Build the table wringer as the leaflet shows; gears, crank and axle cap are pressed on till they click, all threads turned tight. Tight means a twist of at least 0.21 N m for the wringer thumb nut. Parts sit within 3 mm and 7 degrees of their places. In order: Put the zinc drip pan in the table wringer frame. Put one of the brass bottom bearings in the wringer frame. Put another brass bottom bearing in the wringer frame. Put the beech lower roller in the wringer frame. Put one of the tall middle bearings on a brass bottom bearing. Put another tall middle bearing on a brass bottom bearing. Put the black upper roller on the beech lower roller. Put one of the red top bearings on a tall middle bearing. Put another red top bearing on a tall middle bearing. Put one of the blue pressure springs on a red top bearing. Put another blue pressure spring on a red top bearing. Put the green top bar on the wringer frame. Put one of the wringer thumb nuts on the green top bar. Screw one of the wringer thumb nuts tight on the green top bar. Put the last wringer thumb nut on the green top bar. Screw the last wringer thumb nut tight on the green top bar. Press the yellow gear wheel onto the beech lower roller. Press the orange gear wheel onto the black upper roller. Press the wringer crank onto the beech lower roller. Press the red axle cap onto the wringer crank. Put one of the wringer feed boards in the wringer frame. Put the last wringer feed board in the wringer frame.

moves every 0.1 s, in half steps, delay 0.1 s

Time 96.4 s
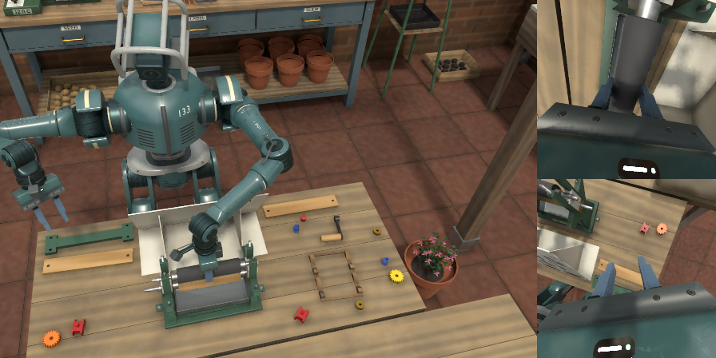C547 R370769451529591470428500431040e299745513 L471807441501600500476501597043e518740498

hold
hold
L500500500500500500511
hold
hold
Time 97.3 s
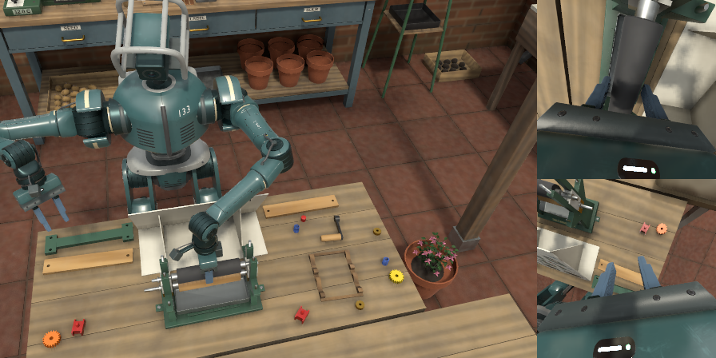C547 R370768451529591470428500431040e299745513 L470805441501600499476501597054e518740498

L502430498500502500500
L513426491498512500500
L531434475496530498500
L548454460496548496500
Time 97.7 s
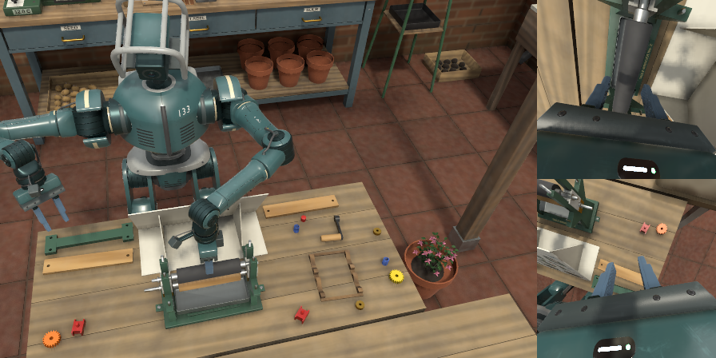C547 R370768451529591470428500431040e299745513 L472791440501600498482502598054e518734499

L561478448494562495500
L570496442494568495500
L574502441492572495500
L572502443492572495500
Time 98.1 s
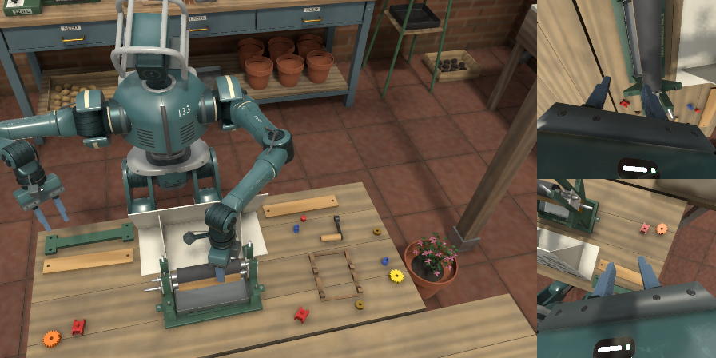C547 R370768451529591470428500431040e299745513 L485787429503600494526505596054e518733499

L571506447493572493500
L573516455493574493500
L575528467493574493500
L578542483492572495500
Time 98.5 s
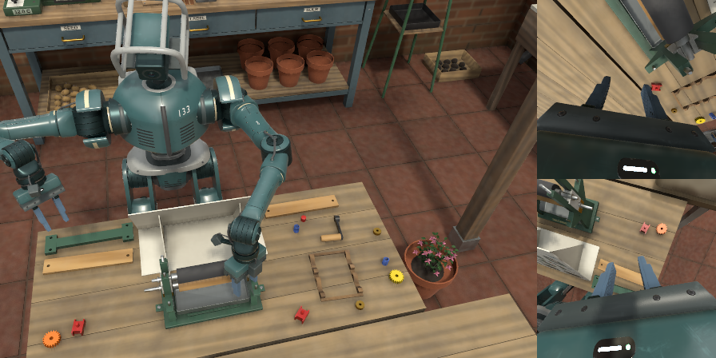C547 R370768451529591470428500431040e299745513 L501789418502599488571507570054e517737498

L579554497492572495500
L581568510492572495500
L582580522492572495500
L582588530492572495500
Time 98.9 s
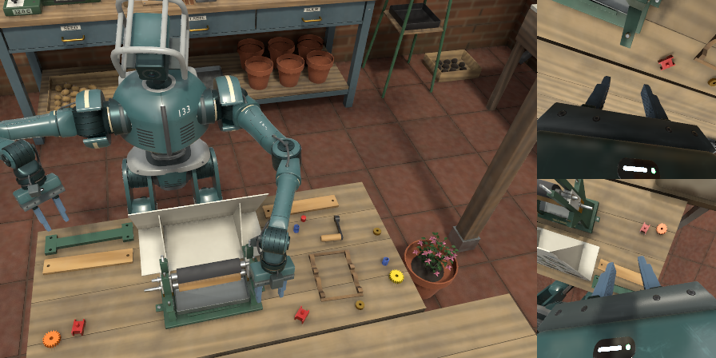C547 R370768451529591470428500431040e299745513 L518801418498599483597506525054e525744502

L581590534493574493500
L579588534493572493500
L575582533494566495500
L564570528494554497500
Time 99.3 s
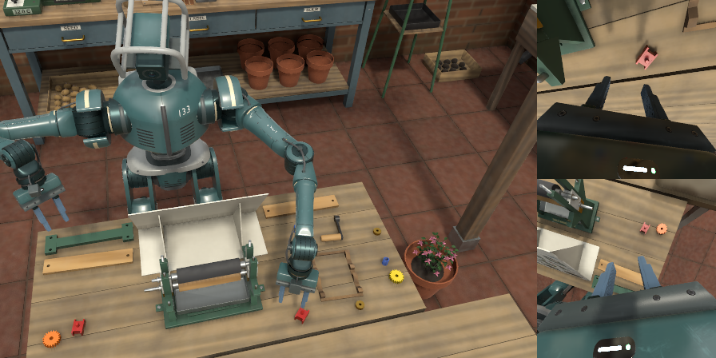C547 R370768451529591470428500431040e299745513 L535820425493598481596502473054e535754510

L546550520496540498500
L527530513498526498500
L512512505498512498500
hold
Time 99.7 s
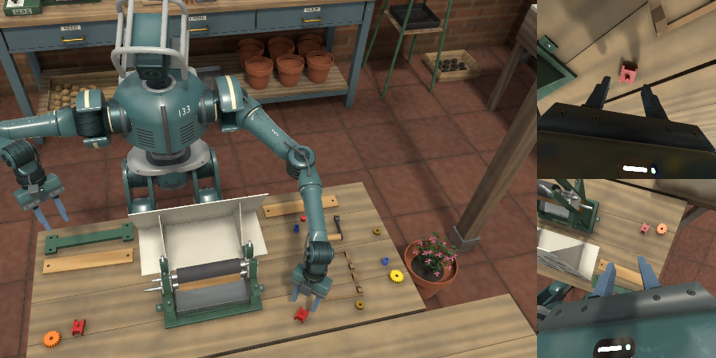C547 R370768451529591470428500431040e299745513 L543829429489598481586500449054e537761512

hold
hold
L498518496502498500500
L497536492502496500500
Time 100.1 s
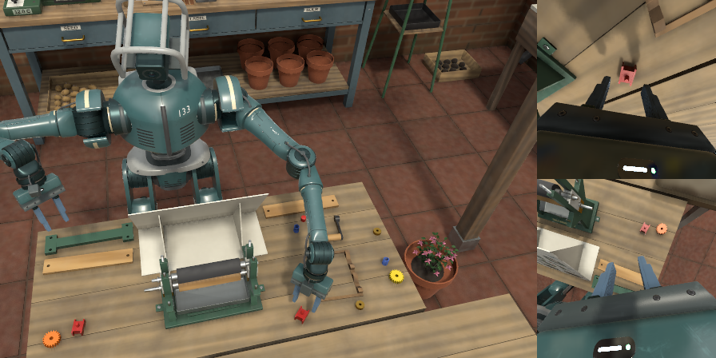C547 R370768451529591470428500431040e299745513 L543830429489598481586499449054e537761513

L495540491
L497532492
L499530494
L499526494
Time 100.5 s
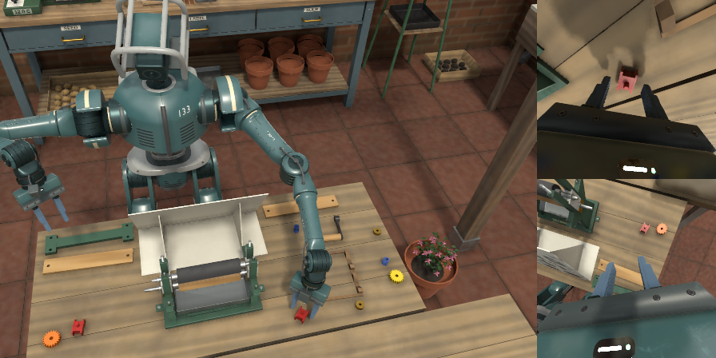C547 R370768451529591470428500431040e299745513 L543837428490598481587500451054e532765509

L498516496500498498500
hold
L500500500
L500500500500500500460
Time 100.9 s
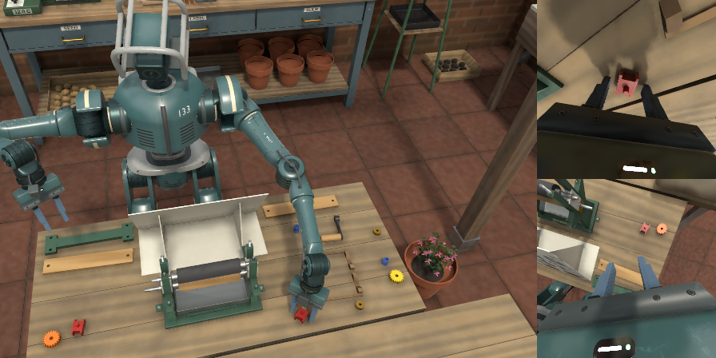C547 R370768451529591470428500431040e299745513 L542840427490598481587499451054e529767507

L500500500500500500460
L500500500500500500460
L500500500500500500460
hold
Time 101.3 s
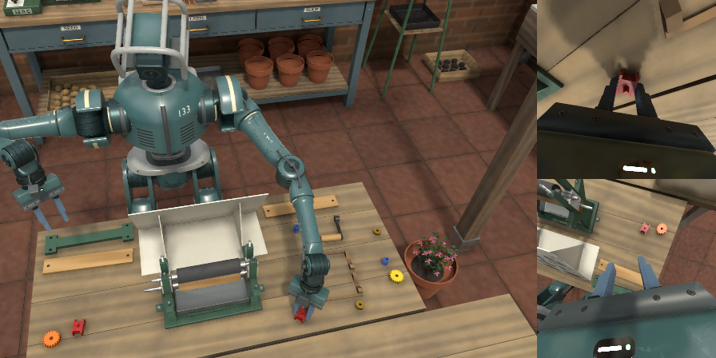C547 R370768451529591470428500431040e299745513 L542840427491598481587499451029e529767507

L500500500
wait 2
L500478502
L496450502500498500500
L485418507500492500500
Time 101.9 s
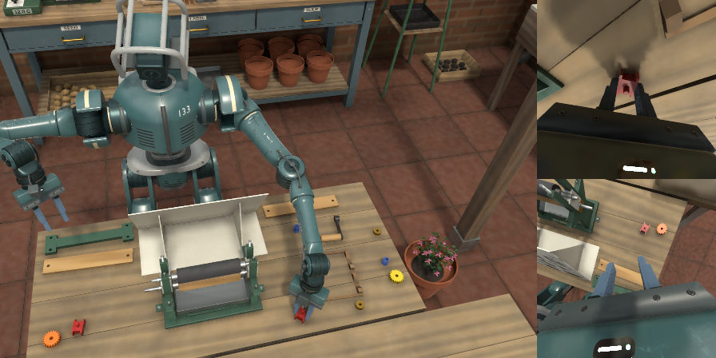C547 R370768451529591470428500431040e299745513 L542839427490598482587499451029e530766508

L470400515500484500500
L460386522500480502500
L453382526500476502500e539432534
L451380525500476502500e525432529
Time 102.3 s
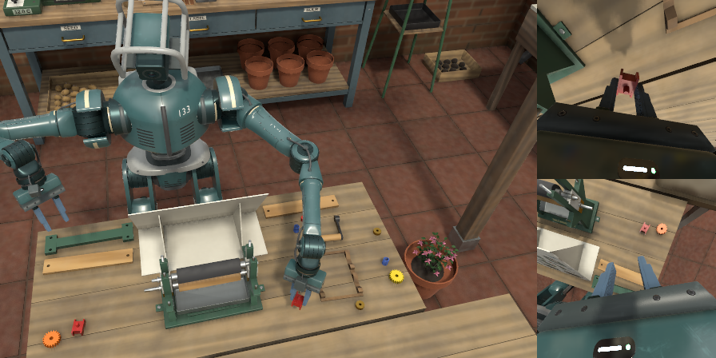C547 R370768451529591470428500431040e299745513 L537819430492598480592499460029e541755515

L452380524500476500500
L451382525502474500500
L443386529502470500500
L426406537502460502500
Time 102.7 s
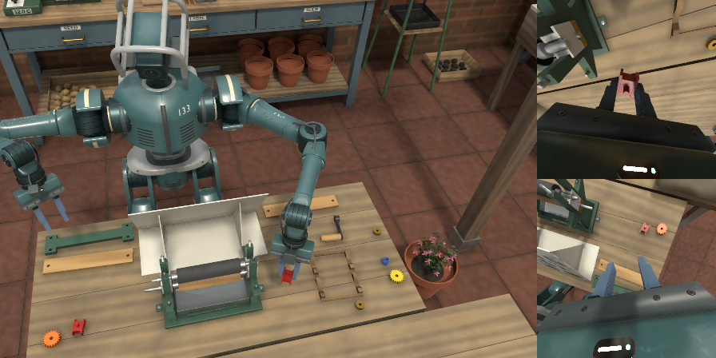C547 R370768451529591470428500431040e299745513 L527795435496598479597499478029e545742520

L409432546500452502500
L403464549500450500500
L409490548500452500500
L441516531502468502500e489488491
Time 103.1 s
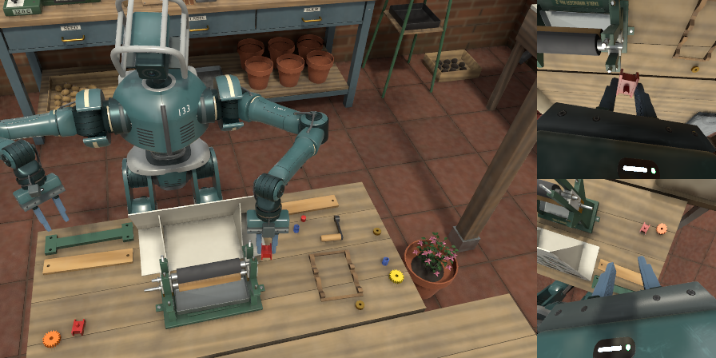C547 R370768451529591470428500431040e299745513 L510780444502598478600500509029e545734522

L473532513502486502500e496504496
L494526501e500510498
Le500506498
L500500500
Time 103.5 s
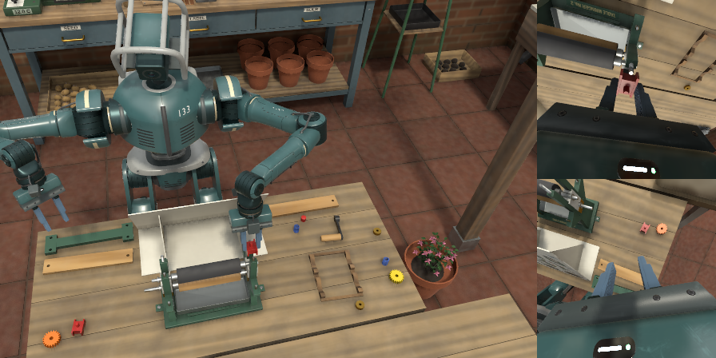C547 R370768451529591470428500431040e299745513 L502784448505598479597500524029e543734520

hold
hold
L502504500498498500500
L502508500496498500500
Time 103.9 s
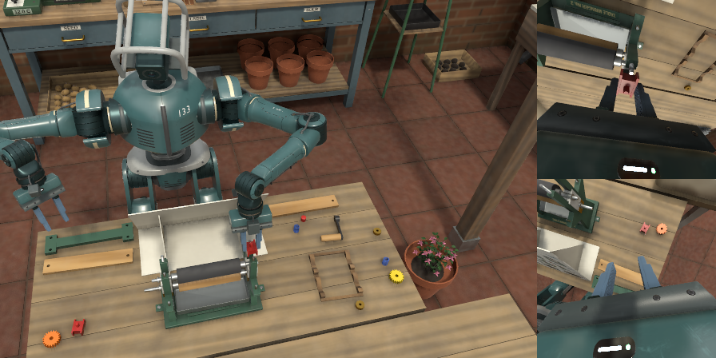C547 R370768451529591470428500431040e299745513 L502784448505598479597500524029e543734520

L500512500
L500510500498500500500
L500510500498500498500
L502510500
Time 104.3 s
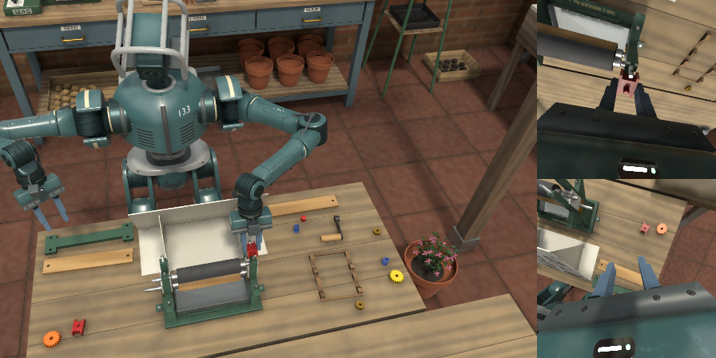C547 R370768451529591470428500431040e299745513 L502787448505597477597501524029e544735521

L500512500
L500512500
L500508500
L500504500
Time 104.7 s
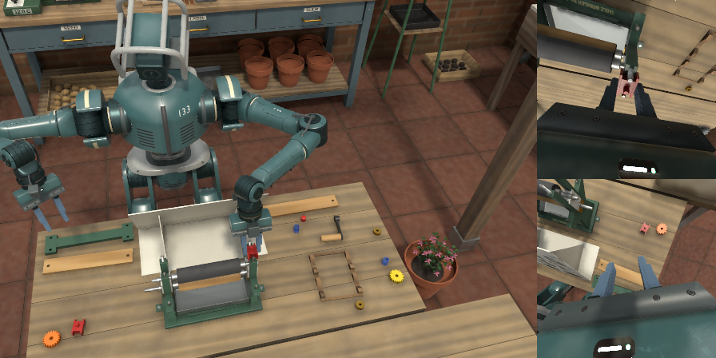C547 R370768451529591470428500431040e299745513 L502789448506597477597500524029e544736521

hold
hold
hold
L500516500500500502500
